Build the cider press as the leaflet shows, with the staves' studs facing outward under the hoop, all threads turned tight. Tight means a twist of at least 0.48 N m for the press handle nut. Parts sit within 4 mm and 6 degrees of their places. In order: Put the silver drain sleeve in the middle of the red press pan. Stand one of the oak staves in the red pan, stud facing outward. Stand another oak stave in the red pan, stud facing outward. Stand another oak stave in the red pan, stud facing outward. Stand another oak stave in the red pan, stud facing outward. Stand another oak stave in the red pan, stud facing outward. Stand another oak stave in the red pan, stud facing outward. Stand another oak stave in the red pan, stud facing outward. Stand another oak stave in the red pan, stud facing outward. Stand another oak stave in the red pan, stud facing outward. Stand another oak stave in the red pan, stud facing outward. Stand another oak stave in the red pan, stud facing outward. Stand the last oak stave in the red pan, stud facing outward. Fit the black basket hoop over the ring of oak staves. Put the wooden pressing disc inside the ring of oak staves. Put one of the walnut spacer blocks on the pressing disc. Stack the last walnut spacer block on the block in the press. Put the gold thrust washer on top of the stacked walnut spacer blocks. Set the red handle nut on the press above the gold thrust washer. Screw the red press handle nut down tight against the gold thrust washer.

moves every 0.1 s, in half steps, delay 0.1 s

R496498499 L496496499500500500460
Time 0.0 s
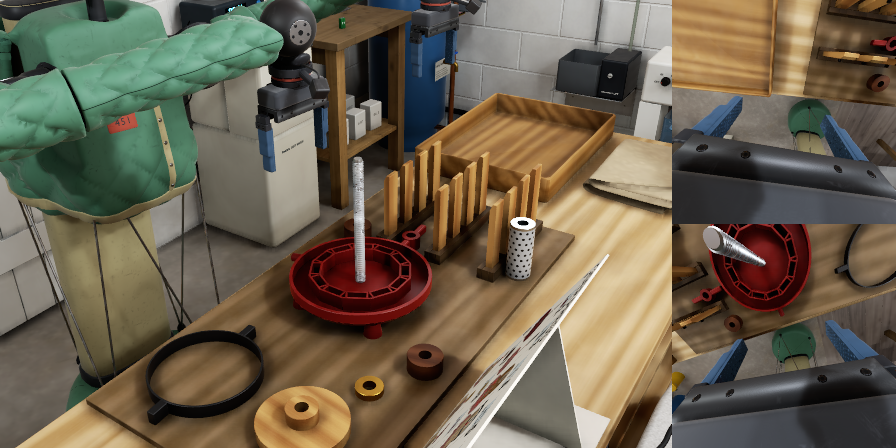C530 R479627532500600500432500426110e367591478 L549625640500600500432500427110e522592761

R491498489500504500500 L499498489502498501460
R481502474500508500500 L503500476503492503460
R465506442500516500500 L511504447507484510460
R448512412500524500500 L518506418512476516475
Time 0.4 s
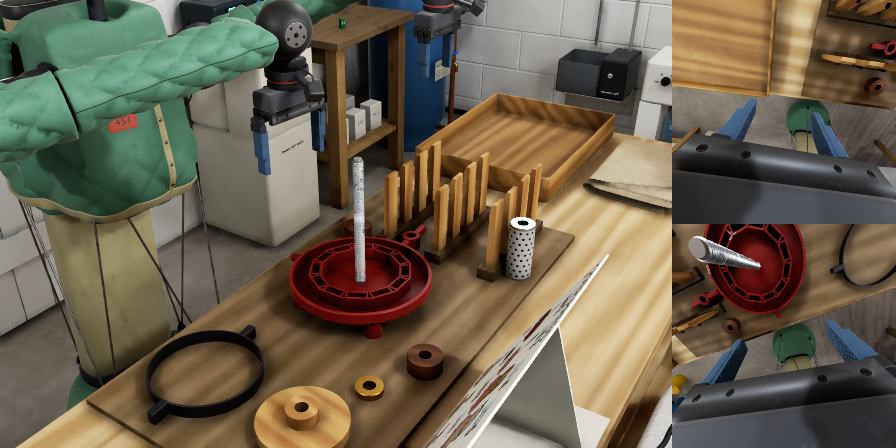C530 R477627529500600500429500429110e364592477 L550625637498600501435500424069e523590759

R436516390501530498500e417522476 L522508394515470519500e539432366
R429518384501534498500e412522479 L525510386515468521500e536440354
R429516384500534500500e416524482 L526510387512466522500e535458352
R433516387500534500500e423526486 L528512389510466524500e533476351
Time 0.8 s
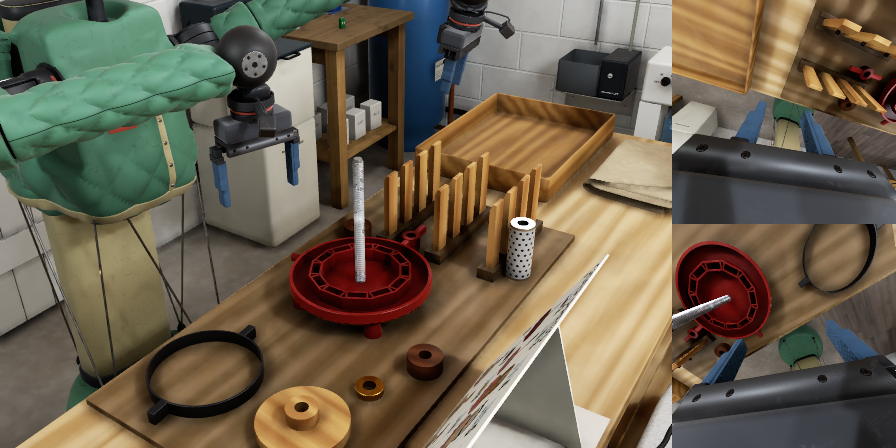C530 R462632502500600501414501449110e341597471 L556628611479597511456500410049e531576728

R432514389498534499500e426524489 L528512387508466523500e529488350
R432516389498532499500e431526493 L527510385507466525500e525502349
R440514399500528500500e445522497 L525508384505466524500e521512350
R446512412500526500500 L526510381505466526500e517526349
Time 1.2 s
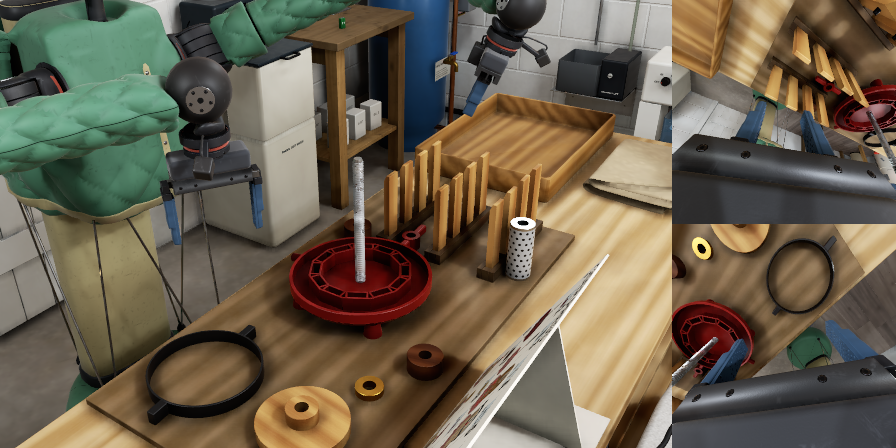C530 R450635482501600500405500469110e328600470 L562630590461592509476500403049e535574707

R460508436500518500500 L527508379503466526500e514538352
R474502461498512499500 L529510379501466525500e509550353
R489500482498506501500 L530510382499466527500e504560356
L530510382497466526500e504582357
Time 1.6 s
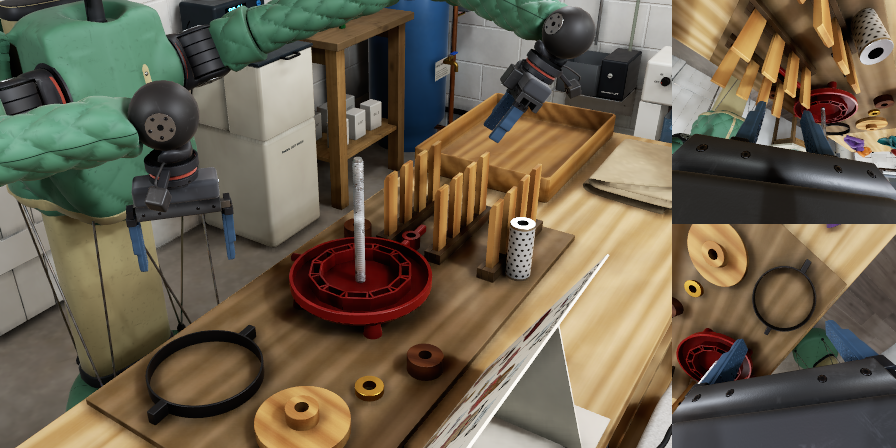C530 R443637469500600500402500481110e317603470 L569634560441580498504501400049e537582672

R499496502500500500500 L529512386495468524500e503608368
L526524395493470523500e499622375
L519546418494474519500e500630394
L513570448496482513500e497614418
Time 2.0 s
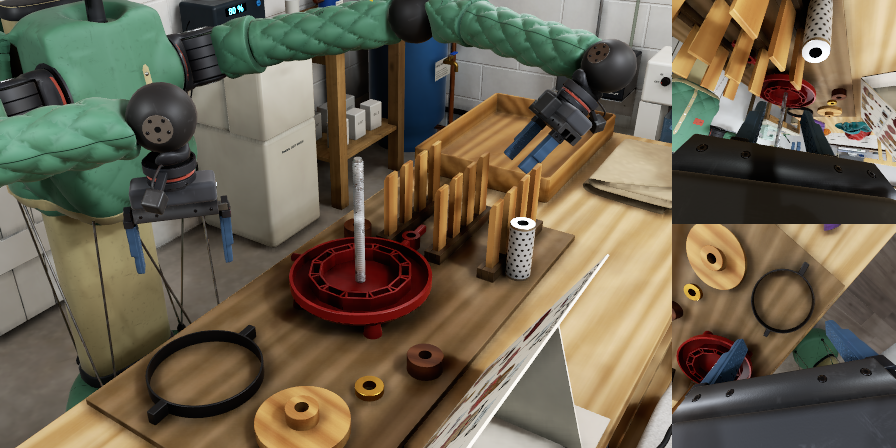C530 R443637468500600500402500481110e317603470 L574637539431570484523500403049e538596655

R500494506 L509582477496490507500e495582446
R500494506 L504580493
L499560502
L499540504
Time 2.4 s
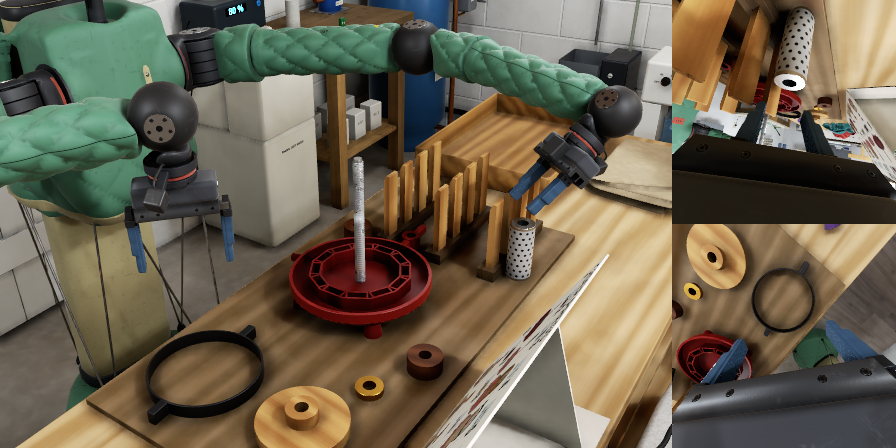C530 R443637469500600500402500481110e317603470 L576654533429567478529500404049e539612649

L499520504
hold
hold
hold
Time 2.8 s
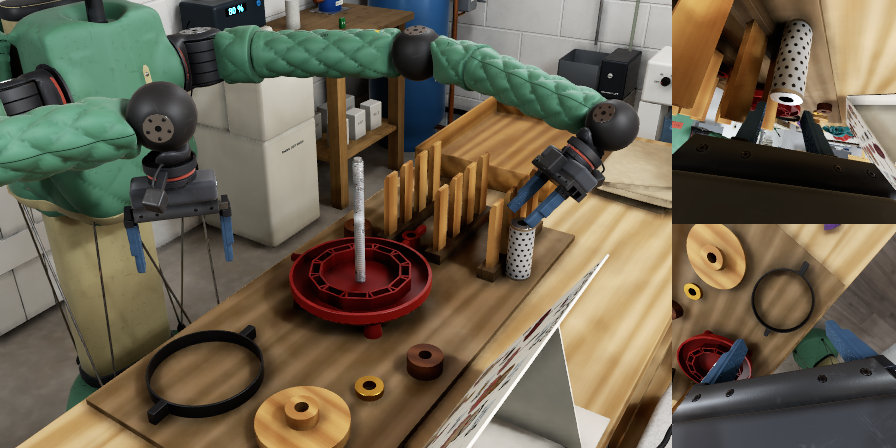C530 R443637469500600500402500481110e317603470 L575658533429567478529500404049e539615649

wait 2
R501494504 L499498504
R500494506
R500494506
hold
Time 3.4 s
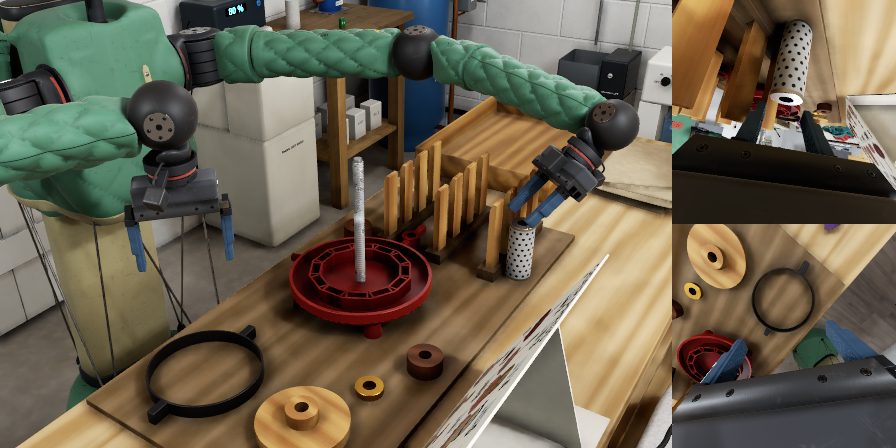C530 R443637469500600500402500481110e317603470 L575658533429567478529500404049e539615649

hold
L501506504
L501516504
L501528504
L500534506
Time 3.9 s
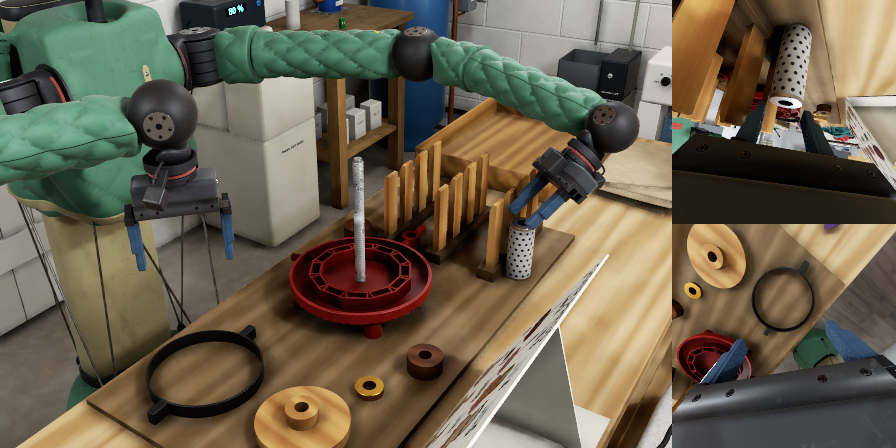C530 R443637469500600500402500481110e317603470 L576660533429567478529500404049e539617649

L500530506
L498522506500500500460
L499510504500500500460
L499502504500500500460
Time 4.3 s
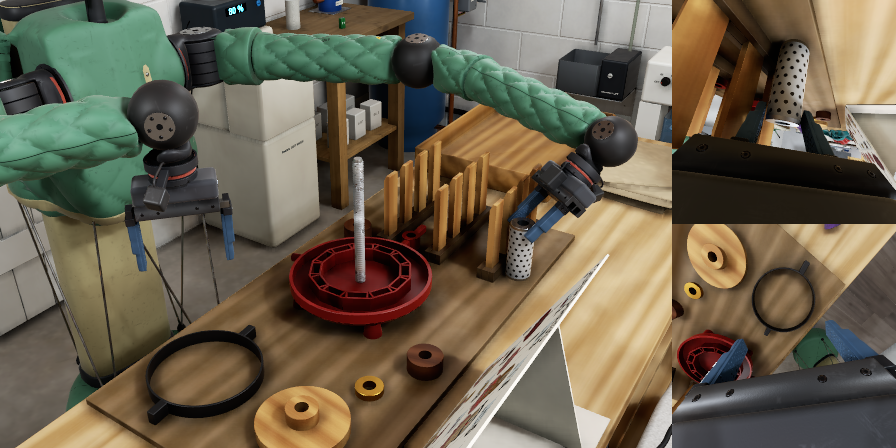C530 R443637469500600500402500481110e317603470 L576667534429567478529500404049e539620649

L499498504500500500490
L499496504500500500490
L497480503500500500490
L497456503e487486467
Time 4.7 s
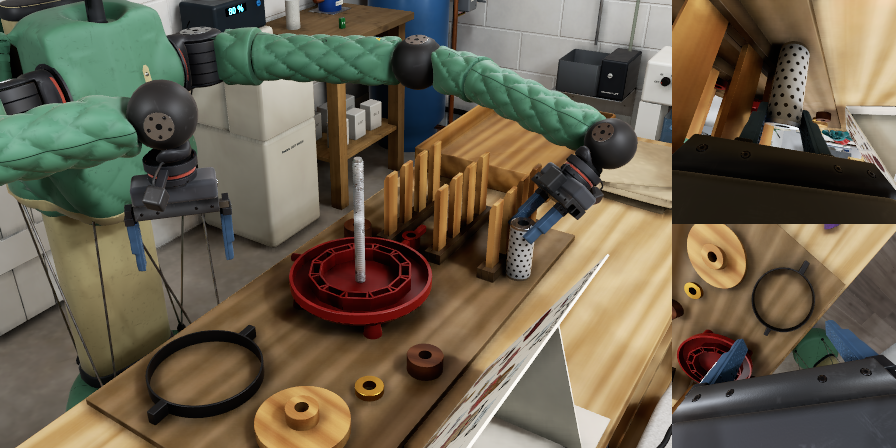C530 R443637469500600500402500481110e317603470 L576667534429567478529500404044e539621649

L495414503500498500500
L493380502
L489362503500498500500e482452468
L485364502500496500500e482448468
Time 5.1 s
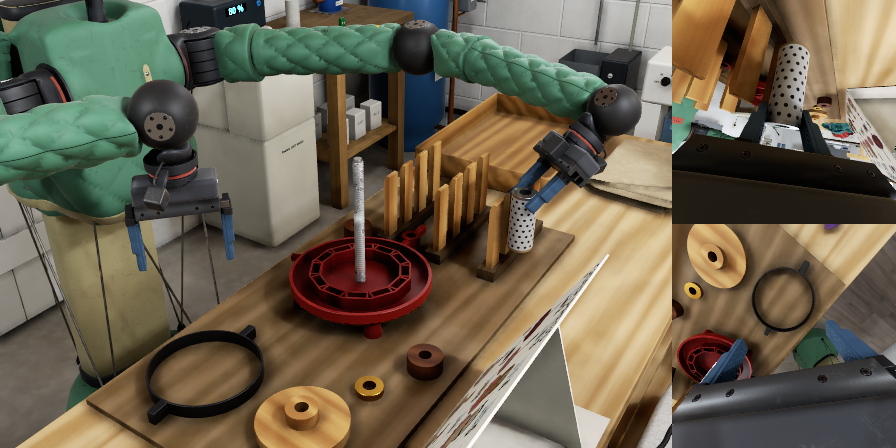C530 R443637469500600500402500481110e317603470 L575648534429567478530500405044e539612650

L478366498500494500500e485464473
L464374494500492500500
L439392489500486500500
L411404485498478501500e508482536
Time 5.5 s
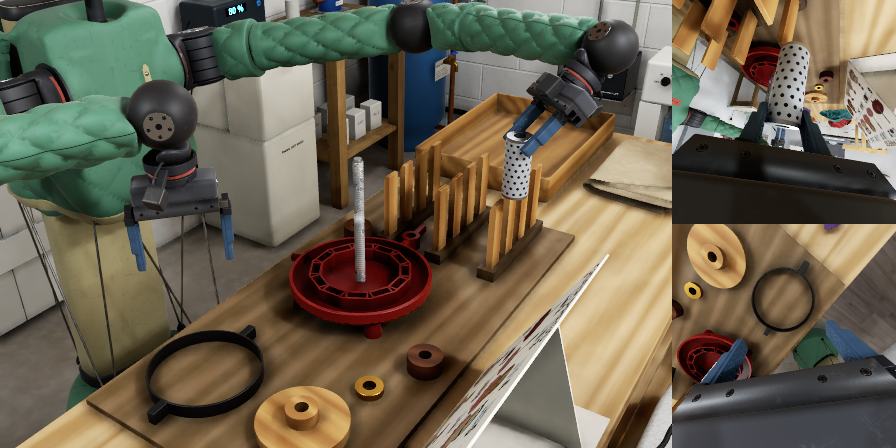C530 R443637469500600500402500481110e317603470 L567619531431568473537501407044e538599654

L393420482498474501500e510494545
L387428480498472501500
L386434477500472500500
L382432476500470500500e495464524
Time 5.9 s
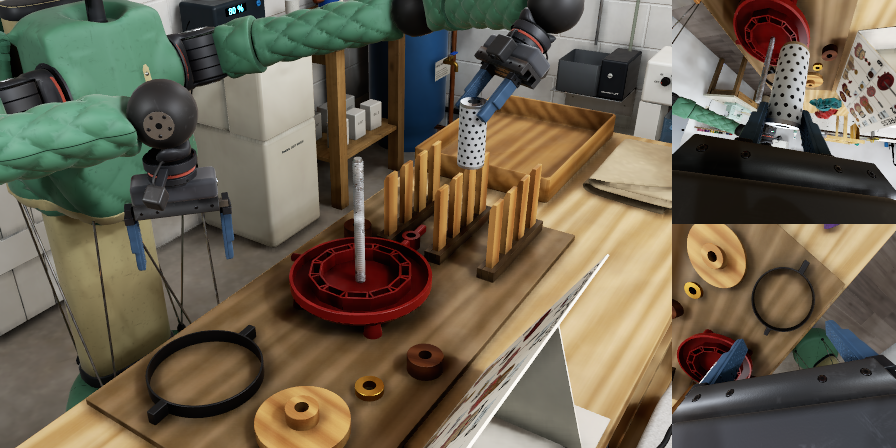C530 R443637469500600500402500481110e317603470 L547606528437567462552500414044e540596665

L382432476499470502500e491456516
L386434477499470502500e488454511
L386438477500472500500e484452504
L390446479498472499500e482450497
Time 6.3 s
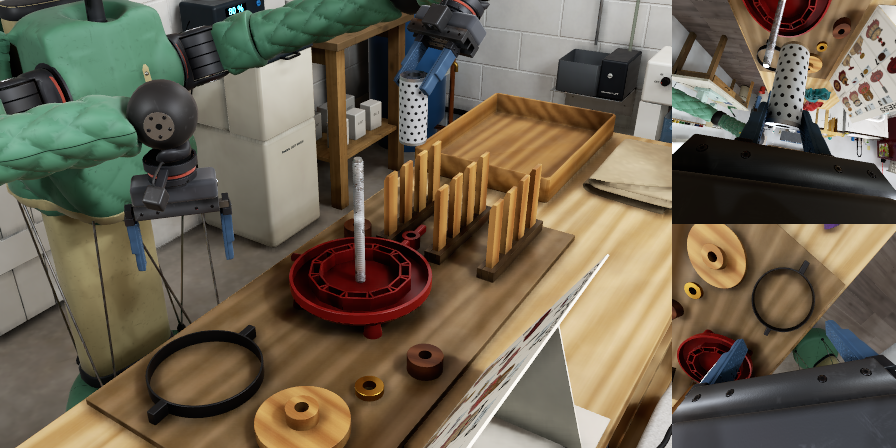C530 R443637469500600500402500481110e317602470 L520591521448567448571500429044e538582674

L409470484498478499500e485462494
L431498488499482502500e490478491
L460532495499490502500
L482550499500494500500
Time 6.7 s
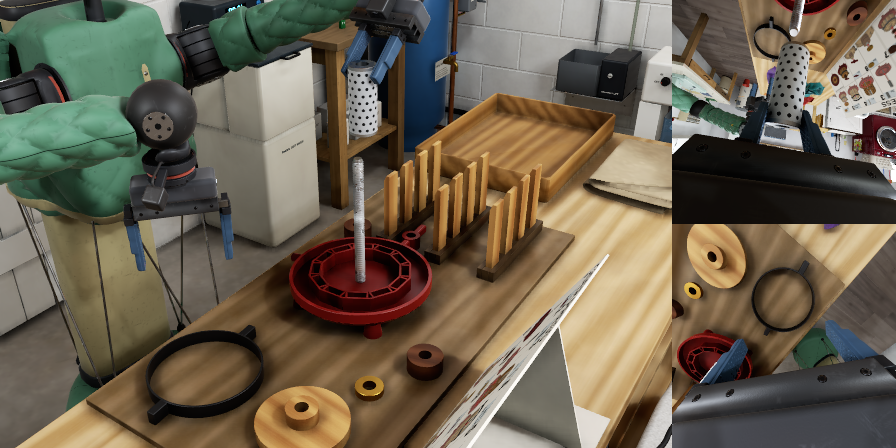C530 R443637469500600500402500481110e318603470 L504590518455567441579500439044e535576676

L493546502
L495528503
L496510505
hold
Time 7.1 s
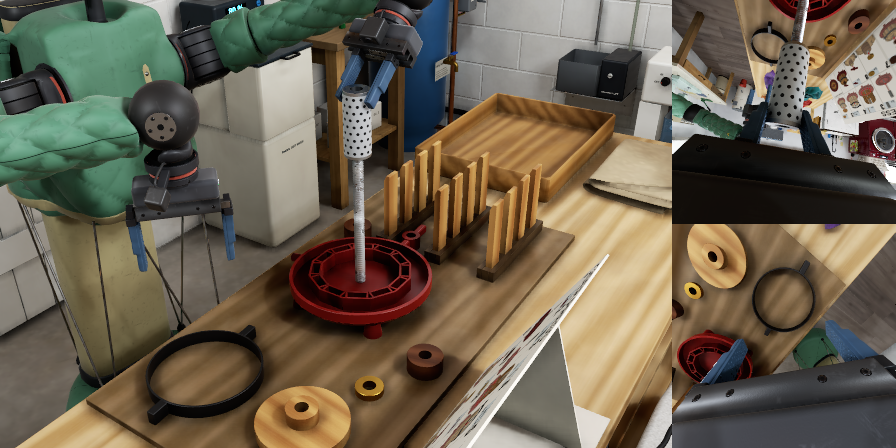C530 R443637469500600500402500481110e318603470 L503598518456567441580500440044e537578676

hold
hold
hold
hold
L500494506
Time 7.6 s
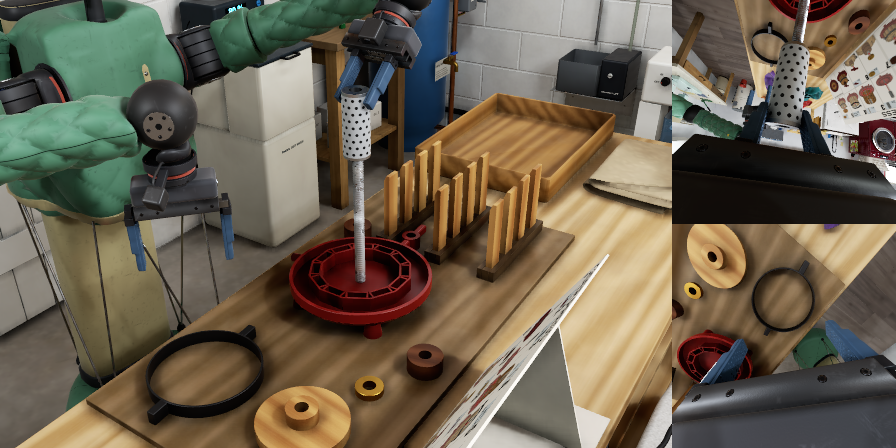C530 R443637469500600500402500481110e318603470 L503598518456567441580500440044e537578676

hold
hold
hold
hold
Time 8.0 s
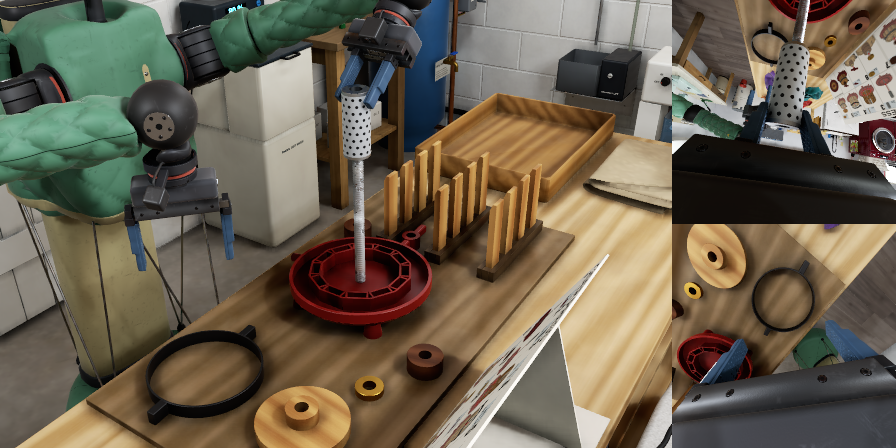C530 R443637469500600500402500481110e318603470 L503598518456567441580500440044e537578677

L501498504
L501502504
L501506504
L499508504
L499508504
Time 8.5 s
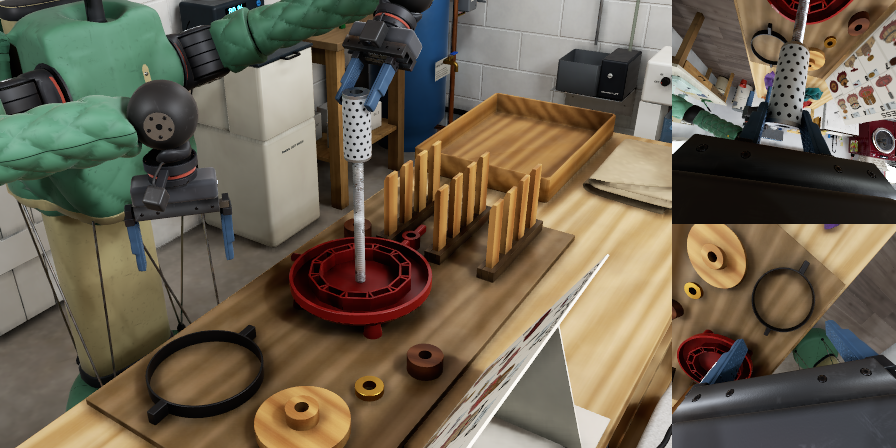C530 R443637469500600500402500481110e318603470 L504599518456567441580500440044e537579677

L499508504
L501504504
L501500504
hold
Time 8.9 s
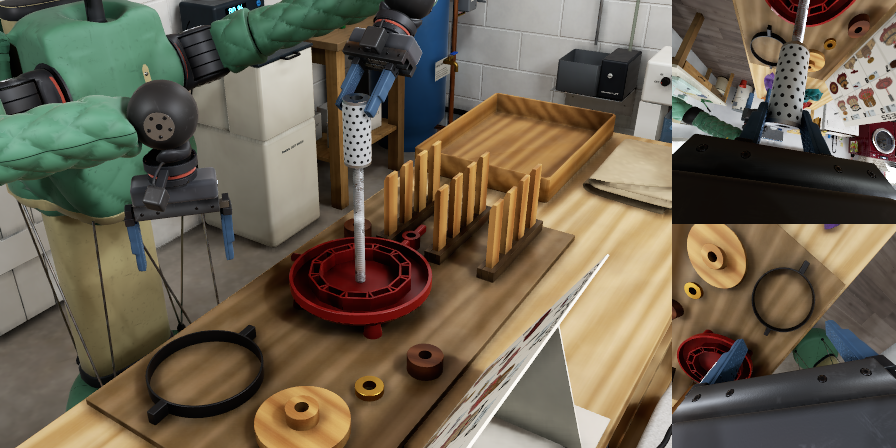C530 R443637469500600500402500481110e318603470 L504601518456567441580500440044e537580677

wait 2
L499496504
hold
L497496503e499504487
Le499502487
hold
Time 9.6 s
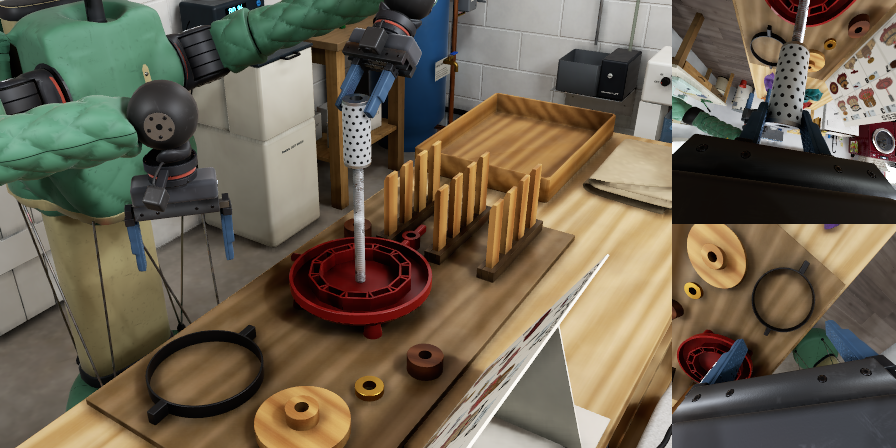C530 R443637469500600500402500481110e318603470 L503601518456567441580500440044e537579677

hold
hold
L499506504
L499516504
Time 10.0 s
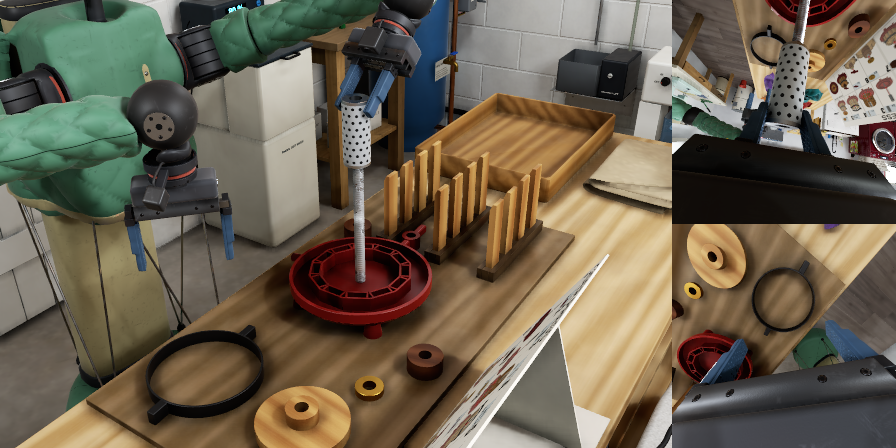C530 R443637469500600500402500481110e318603470 L503601518456567441580500440044e537579677

L501534504
L501550504
L499568504e512540489
L499580504e512542489
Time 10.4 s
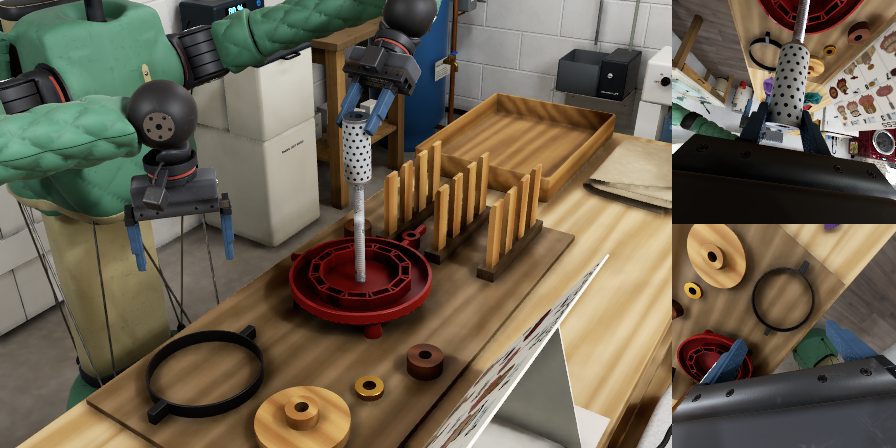C530 R443637469500600500402500481110e318603470 L503610518456567441580500440044e538583677

L499588504e513546489
L499590504e514550487
L499594504e513552485
L499594504e511552484
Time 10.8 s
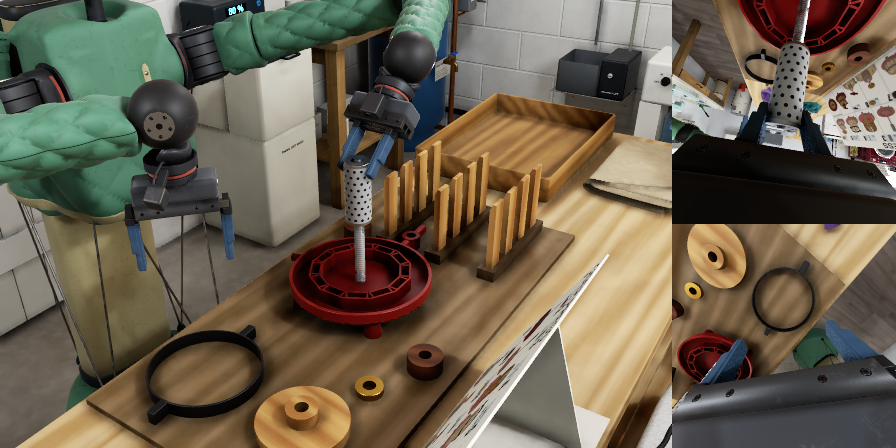C530 R443637469500600500402500481110e318602470 L503630518456567441580500440044e541590678

L499592504e511552484
L499582504e509548484
L499574504e507546481
L499560504e506542485
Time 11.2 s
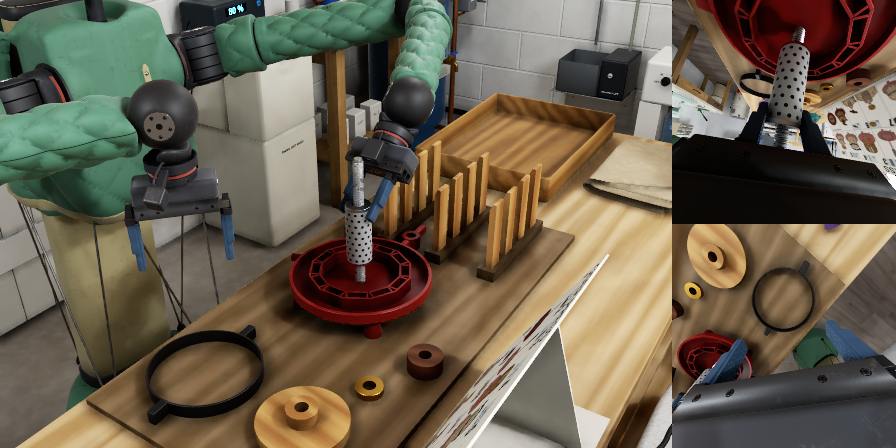C530 R443637469500600500402500481110e318603470 L503651518456567441580500440044e543600677

L499540504e504534485
L499526504e503526488
L499510504e502518486
Le501514488
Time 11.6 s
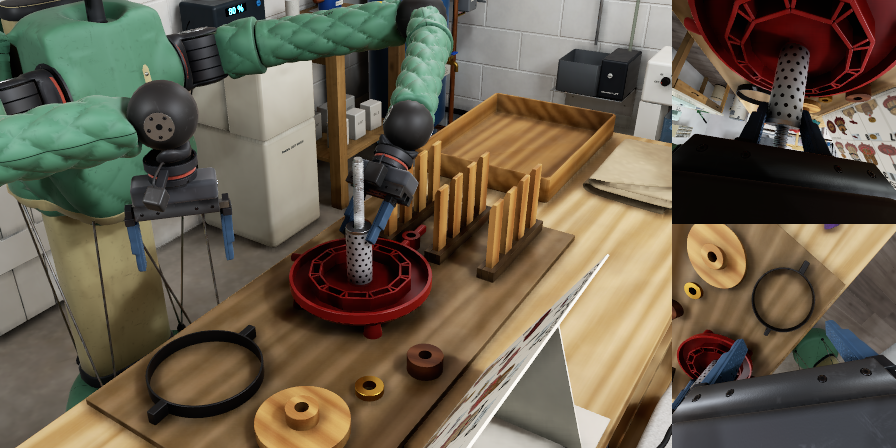C530 R443637469500600500402500481110e318603470 L503658518456567441580500440044e544603676

hold
hold
L499498504500500500518
hold
hold
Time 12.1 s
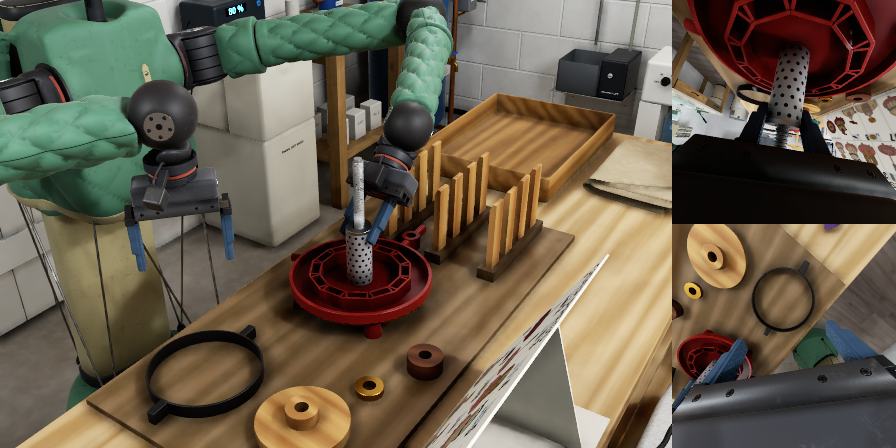C530 R443637469500600500402500481110e318603470 L503658519456567441580500440051e544604676

hold
L499488502
L501470502
L509458511503500497500
